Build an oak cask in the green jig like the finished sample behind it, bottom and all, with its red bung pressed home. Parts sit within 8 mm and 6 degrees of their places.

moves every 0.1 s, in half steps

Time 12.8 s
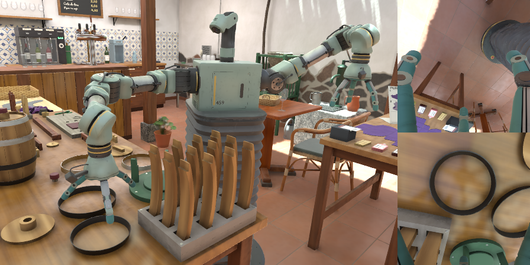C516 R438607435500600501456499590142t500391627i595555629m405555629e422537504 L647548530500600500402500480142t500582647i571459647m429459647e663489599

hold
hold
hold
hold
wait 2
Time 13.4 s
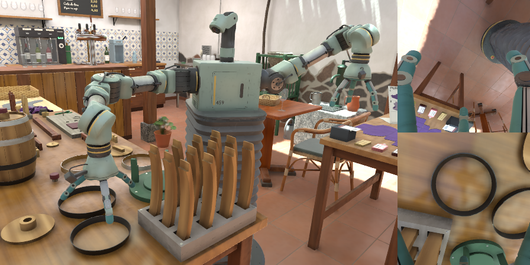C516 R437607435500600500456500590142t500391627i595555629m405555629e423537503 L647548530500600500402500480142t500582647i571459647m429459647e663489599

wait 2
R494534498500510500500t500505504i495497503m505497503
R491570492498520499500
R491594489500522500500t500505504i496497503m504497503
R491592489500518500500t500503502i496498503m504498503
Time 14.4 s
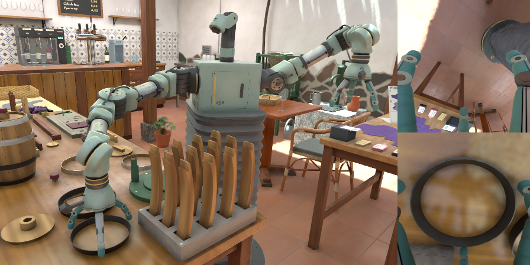C516 R436629432500600500469500595142t500403636i581547639m419546639e429550500 L647548530500600500402500480142t500582647i571459647m429459647e663489599

Ri508505494m492505494
Rt500493496i510506493m489506493
Rm495503496
Rm499501499
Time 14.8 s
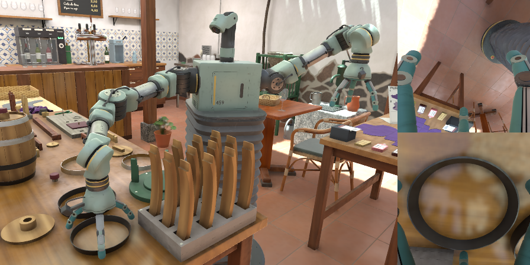C516 R436629432500600500468500595142t500398633i588551634m411551634e429550500 L647548530500600500402500480142t500582647i571459647m429459647e663489599

Rt500510507i493496506m507496505
Rt500513510i490494508m510494508
Rt500512509
Rt500511507i490494507m511494508
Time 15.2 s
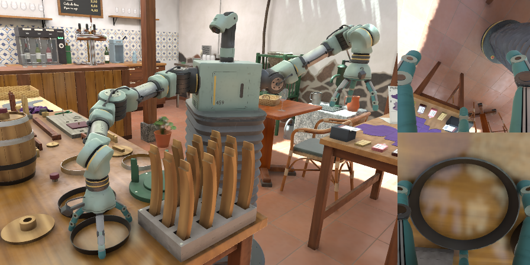C516 R436629432500600500468500595142t500409642i581547640m419547640e429550500 L647548530500600500402500480142t500582647i571459647m429459647e663489599

Rt500498498i489493507m511494507
Rt500502500i495497502m505497502
Rt500510503i487492505m513492505
Rt500519507i478489508m521489508
Rt500520507i475487509m524487509
hold
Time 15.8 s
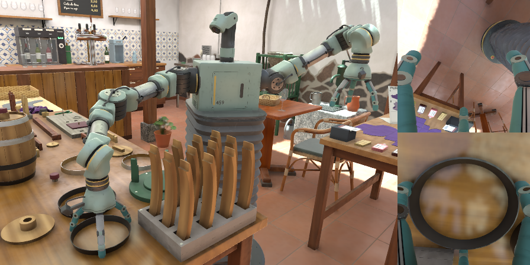C516 R436629432500600500468500595142t500412642i577544642m422544642e429550500 L647548530500600500402500480142t500582647i571459647m429459647e663489599

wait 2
R499492502
R499482502
R499456502
R500424503
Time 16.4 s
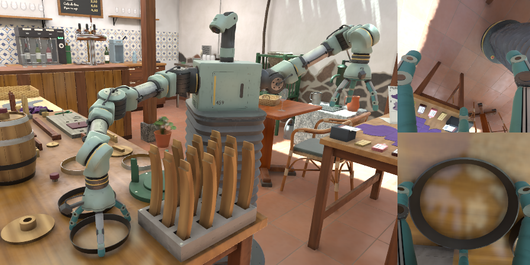C516 R435627432500600500468500595142t500412643i577545642m422544642e428549500 L647549530500600500402500480142t500582647i571459647m429459647e663489599

R502390504
R502364504500502500500
R500348503500504500500
R500342503
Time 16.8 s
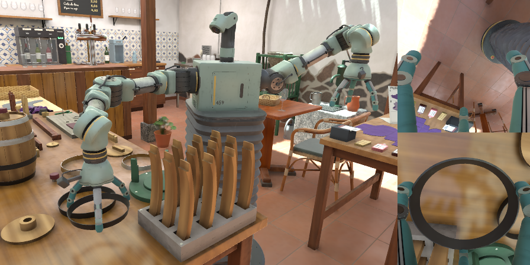C516 R435607432500600500469500595142t500412643i577545642m422544642e425537502 L647548530500600500402500480142t500582647i571459647m429459647e663489599

R500340503500504500500
R500342503
R504342508500504500500
R509346521500504500500
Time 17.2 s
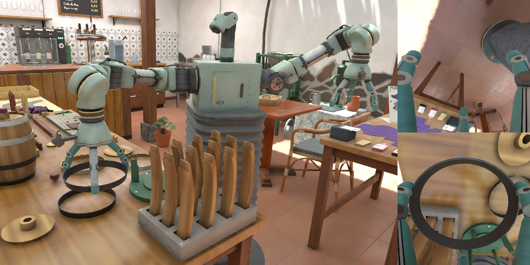C516 R435580432500600500471500596142t500412643i577545642m422544642e425523503 L647548530500600500402500480142t500582647i571459647m429459647e663489599

R521366546500504500500t500519506i477486508m523487508
R535400579500504500500
R545436608
R553466629501504498500
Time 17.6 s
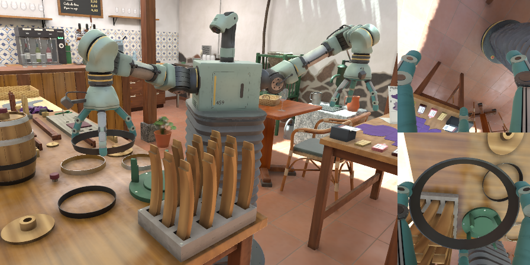C516 R441561443500600499474501596142t500413643i577545642m422545642e419514510 L647549530500600500402500480142t500582647i571459647m429459647e663489599

R557486640501504498500
R560496645
R562500647503504500500
R563504645
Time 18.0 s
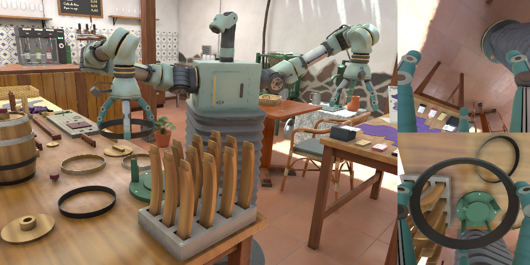C516 R449560464500600499475501597142t500413643i577545642m422545642e408516522 L647548530500600500402500480142t500582647i571459647m429459647e663489599

R563516642501504498500
R558540636501504498500
R553570623501504498500
R544600606503504500500
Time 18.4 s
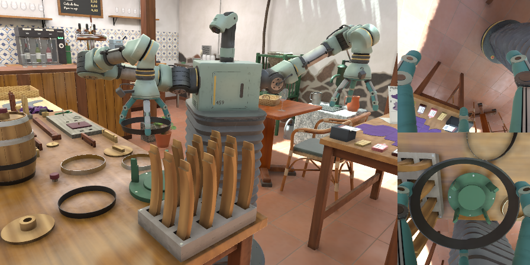C516 R460565489500600499478501598142t500413643i577545642m422545642e403521528 L647548530500600500402500480142t500582647i571459647m429459647e663489599

R537620589503504500500
R534628578501504498500
R530624570
R525606560501502498500e497536495
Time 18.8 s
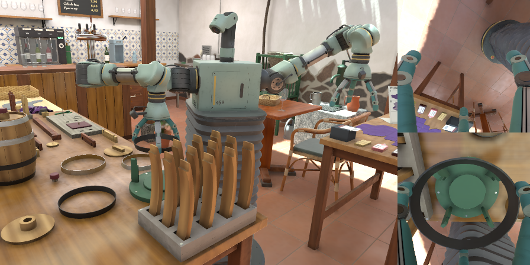C516 R466587503499600499480500598142t500413643i577545642m422545642e401530528 L647549530500600500402500480142t500582647i571459647m429459647e662489599

R518578544501502498500e501522493
R511542525501502498500e504512493
hold
hold
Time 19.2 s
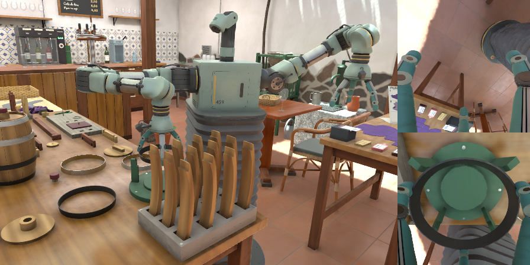C516 R469597509500600500481500598142t500413643i577545642m422545642e401533527 L647548530500600500402500480142t500582647i571459647m429459647e663488599

hold
hold
hold
R500528503
R499560504
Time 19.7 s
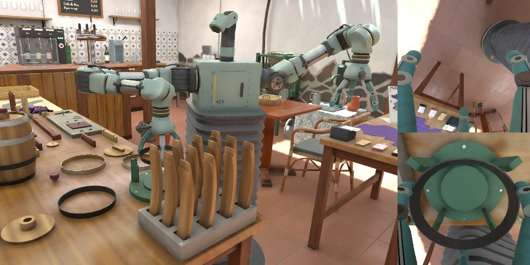C516 R469598508500600500481500598142t500413643i577545642m422545642e401534527 L647549530500600500402500480142t500582647i571459647m429459647e663488599

R499590507t500519506i478486508m521487508
R498598506
R499592504
R500580503
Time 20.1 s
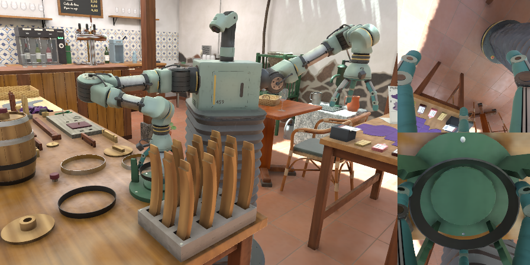C516 R469616509500600500481500598142t500413643i577545642m422545642e402540526 L647548530500600500402500480142t500582647i571459647m429459647e663488599

R500564503
R500552503
R500532503
hold
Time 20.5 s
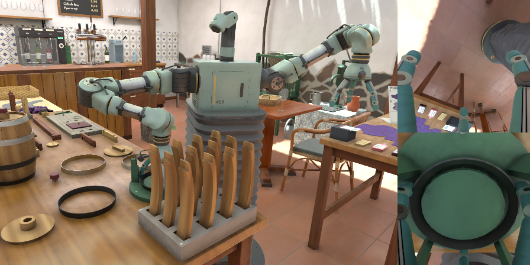C516 R469625509500600500481500598142t500413643i577545642m422545642e404545524 L647548530500600500402500480142t500582647i571459647m429459647e663488599

R499502502
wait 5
R499498502
hold
hold
R499500502t500510504i489493505m510494505
Rt500499500i500500501m500500501
R499500502500500500500t500498499i501501499m499501499
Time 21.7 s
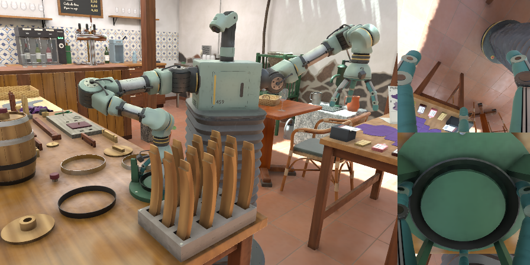C516 R469625509500600500481500598142t500412643i578545641m422545641e403545525 L647548530500600500402500480142t500582647i571459647m429459647e663488599

Rt500498498i502501498m498501498
Rt500497497i502501497m498501497
Rt500491493i507504494m493504494
Rt500489493i509505494m491505494
Ri507504495m493504495
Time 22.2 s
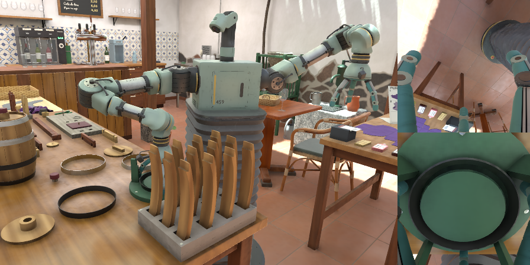C516 R469625509500600500481500598142t500402636i585549636m415549636e403545525 L647548530500600500402500480142t500582647i571459647m429459647e663488599

hold
hold
R502490501e501492496
R502480501e500488497
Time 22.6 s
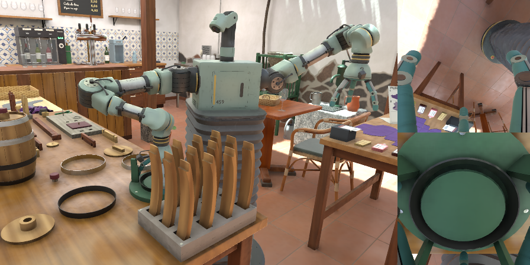C516 R469625509500600500481500598142t500398633i588551634m411551633e403545524 L647548530500600500402500480142t500582647i571459647m429459647e663488599

R500454503e496474502
R499422502
R499390502
R500368500
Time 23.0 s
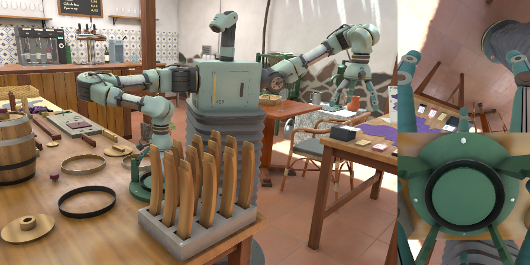C516 R469611509500600500481500598142t500398633i588551634m411551633e402540526 L647548530500600500402500480142t500582647i571459647m429459647e663488599

R500366500
R500380500
R500412503
hold
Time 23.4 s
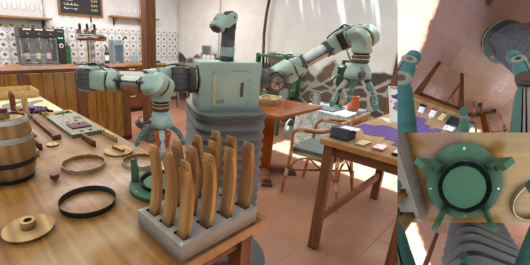C516 R469592509500600500481501598142t500398633i588551634m411551633e401532528 L647549530500600500402500480142t500582647i571459647m429459647e663488599

R497480503
hold
R499498502
hold
hold
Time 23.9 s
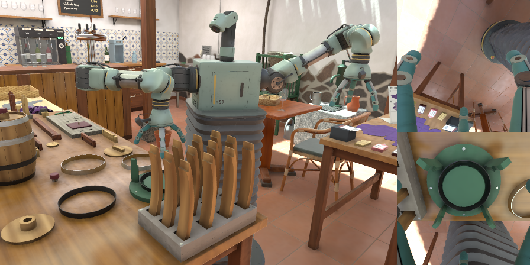C516 R469591509500600500481500598142t500398633i588551634m411551633e401532528 L647548530500600500402500480142t500582647i571459647m429459647e663488599

B500501493
B500502480
B500503464
B501504451
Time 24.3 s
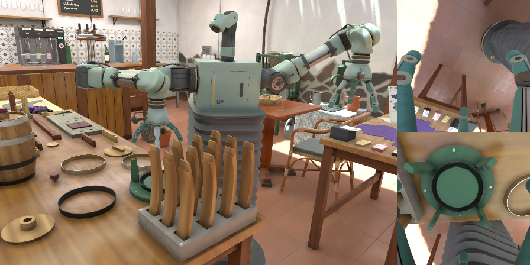C516 R463591514500600500488500599142t500398633i588551634m411551633e398532535 L643549522500600500401500487142t500582647i571459647m429459647e663488592

B501506440
B501507432
B501507427
B501507426
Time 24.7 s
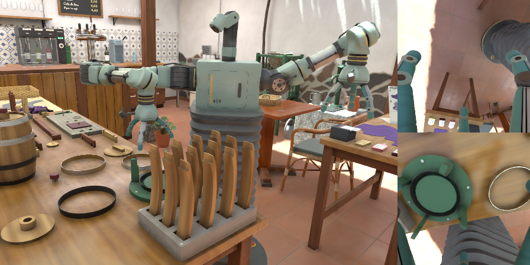C516 R451592529500600500509500600142t500398633i588551634m411551633e392532562 L628549500500600500400500508142t500582647i571459647m429459647e663488566

B500506427
B500506432
B501506439
B501505449
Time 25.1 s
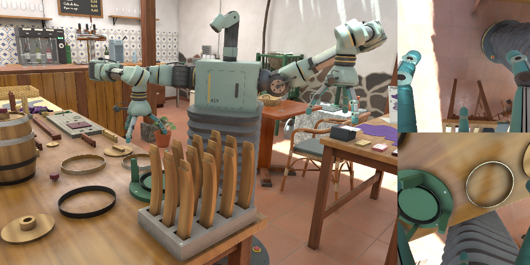C516 R442592546500600500528500596142t500398633i588551634m411551633e390532591 L610548484500600500404500527142t500582647i571459647m429459647e657488540

B501503462
B500502477
B500501489
B501500490
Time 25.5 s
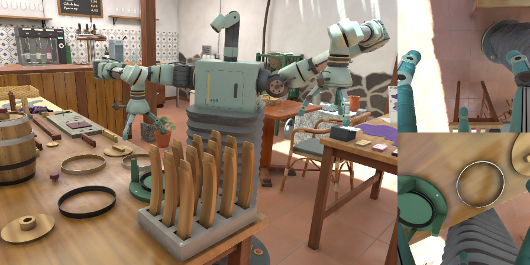C516 R440592551500600500534500594142t500398633i588551634m411551633e391532602 L604549479500600500406500533142t500582647i571459647m429459647e653488530

B503500479
B506501464
B508502450
B509502440
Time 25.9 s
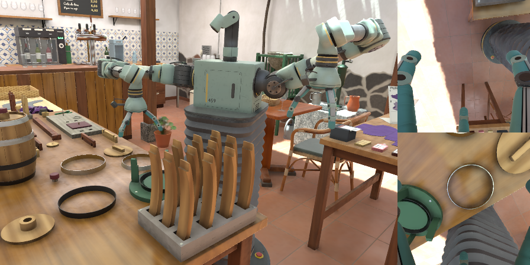C516 R435592560500600500545500589142t500398633i588551634m411551633e392532614 L589549469500600500410500544142t500582647i571459647m429459647e646488517

B510502432
B511501427
B512501426
B511501428
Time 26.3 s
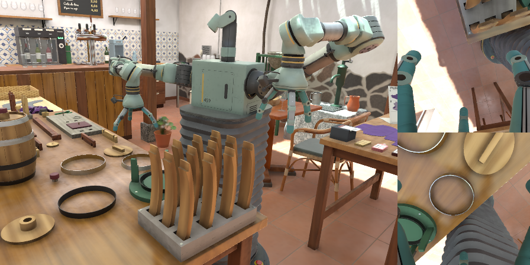C516 R429592578500600500563500578142t500398633i588551634m411551633e398532639 L560548456500600500421500562142t500582647i571459647m429459647e626488492

B510502433
B509502441
B508501452
B505501465
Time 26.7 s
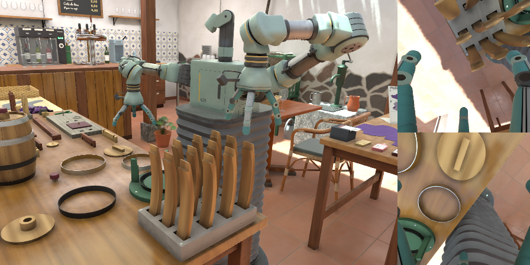C516 R427592593500600500575500567142t500398633i588551634m411551633e408532659 L536549451500600500433500574142t500582647i571459647m429459647e605488474

B503501479
hold
hold
hold
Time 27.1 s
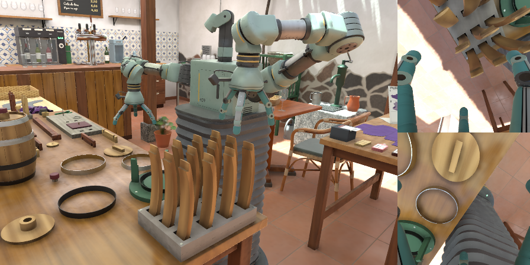C516 R427591595500600500576500565142t500398633i588551634m411551633e410532663 L533548450500600500434500576142t500582647i571459647m429459647e601488470

hold
hold
hold
E512500
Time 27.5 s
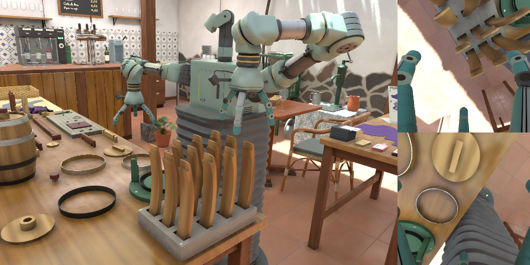C516 R427592595500600500576500565142t500398633i588551634m411551633e410532663 L533549450500600500434500576142t500582647i571459647m429459647e601488470

E538500
E572500
E605500
E628500
